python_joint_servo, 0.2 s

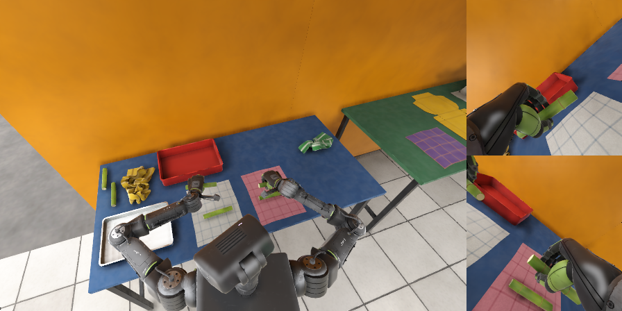R joints 59 53 -53 122 44 -71 46, 513 -172 950, 25 8 -97, 93 25 26, 20, tips 17 31 124, 20 66 126, 4 65 125, -12 64 122, -28 62 109. L joints 72 50 -76 123 22 -75 75, 540 159 947, 42 -1 -91, -91 2 -42, 21, tips 15 -28 124, 21 -64 126, 4 -64 125, -12 -63 121, -28 -62 109. Torso joints 355. Base. Camera -129 36 1909, 67 -4 -74, -8 -100 -2
right.servo_j([1.036, 0.928, -0.925, 2.133, 0.765, -1.245, 0.810])
right.gripper.move(0.020)
right.move_thumb(0.017, 0.031, 0.124)
right.move_index(0.020, 0.066, 0.126)
right.move_middle(0.004, 0.065, 0.125)
right.move_ring(-0.012, 0.064, 0.122)
right.move_little(-0.028, 0.062, 0.109)
left.servo_j([1.259, 0.871, -1.324, 2.150, 0.376, -1.317, 1.304])
left.gripper.move(0.021)
left.move_thumb(0.015, -0.028, 0.124)
left.move_index(0.021, -0.064, 0.126)
left.move_middle(0.004, -0.064, 0.125)
left.move_ring(-0.012, -0.063, 0.121)
left.move_little(-0.028, -0.062, 0.109)
torso.move(0.355)
base.move(0.000, 0.000, 0.000)

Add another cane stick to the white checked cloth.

right.servo_j([1.037, 0.926, -0.926, 2.133, 0.765, -1.246, 0.810])
right.gripper.move(0.005)
right.move_thumb(0.018, 0.062, 0.110)
right.move_index(0.019, 0.046, 0.119)
right.move_middle(0.005, 0.057, 0.122)
right.move_ring(-0.012, 0.060, 0.121)
right.move_little(-0.027, 0.062, 0.109)
left.servo_j([1.259, 0.871, -1.324, 2.149, 0.376, -1.316, 1.304])
left.gripper.move(0.006)
left.move_thumb(0.014, -0.050, 0.117)
left.move_index(0.021, -0.052, 0.122)
left.move_middle(0.004, -0.060, 0.124)
left.move_ring(-0.012, -0.059, 0.120)
base.move(0.001, -0.056, 0.063)
